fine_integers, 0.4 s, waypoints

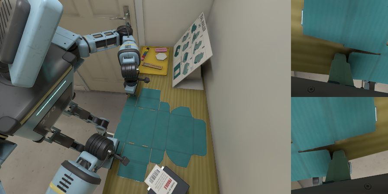R 438 -108 13, -1 0 -100, 10 -99 0, 0. L 401 248 12, 0 -1 -100, 9 -100 1, 0. Base. Camera 641 -152 668, -21 51 -83, 95 31 -5
43777,-10845,1291,-31347,-1585,116,0,40141,24802,1233,31323,1403,-64,0,0,0,0

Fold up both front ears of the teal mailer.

43736,-10488,1296,-31345,-1574,93,0,40203,23759,2504,29641,1336,5,0,5,-21,0
